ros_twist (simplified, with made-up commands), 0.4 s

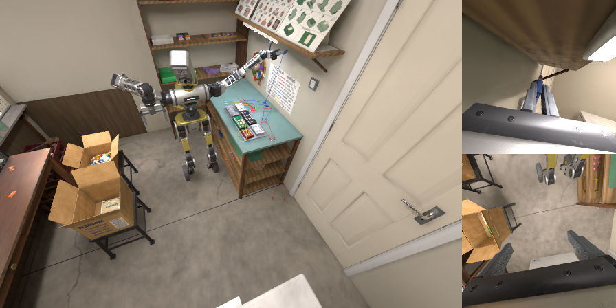R 370 -283 1192, 0 0 -100, 0 100 0, 110. L 127 766 1402, 89 33 32, 35 -94 0, 11. Base. Camera 1380 -213 1882, -62 27 -73, 38 92 2

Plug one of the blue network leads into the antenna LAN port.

right_twist: {linear: {x: 0.000, y: 0.000, z: 0.000}, angular: {x: 0.00, y: 0.00, z: 0.00}}
right_gripper: {position: 0.110}
left_twist: {linear: {x: 0.000, y: 0.000, z: 0.000}, angular: {x: 0.00, y: 0.00, z: 0.00}}
left_gripper: {position: 0.000}
cmd_vel: {linear: {x: 0.000, y: 0.000}, angular: {z: 0.000}}
